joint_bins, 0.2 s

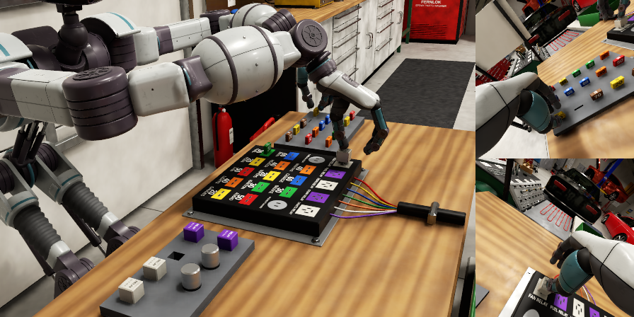R joints 131 13 -85 78 -120 76 -120, 910 129 91, 2 0 -100, 99 12 2, 36, tips 21 30 153, 34 86 154, 9 86 154. L joints 128 89 -84 123 67 -66 44, 657 466 57, 5 1 -100, -99 -10 -5, 15, tips 22 -40 153, 34 -76 155, 10 -76 155. Torso joints 271. Base. Camera 1289 -915 525, -51 76 -39, 84 54 -4

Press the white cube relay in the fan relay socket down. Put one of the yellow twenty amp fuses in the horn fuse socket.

123 128 125 127 125 124 129 77 128 128 128 128 128 128 128 128 128 124 127 126 127 125 132 129 27 128 128 128 128 130 128 127 131 128 128 128 128 128
